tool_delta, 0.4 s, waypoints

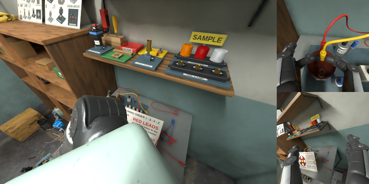R 418 236 -104, 3 7 100, 94 34 -5, 126, tips 0 -75 145, 23 74 147, 0 74 147, -23 74 147. L -208 702 678, 42 46 78, 88 0 -48, 8, tips 0 13 129, 23 -78 145, 0 -13 131, -23 -86 142. Base. Head 61 43. Camera 811, 0 68 73, 100 0 0

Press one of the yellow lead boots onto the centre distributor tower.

R501499504500500500500t500500500 L500499500499500499492t500482487i500500500m500528479r500498499 B500500500 E499500
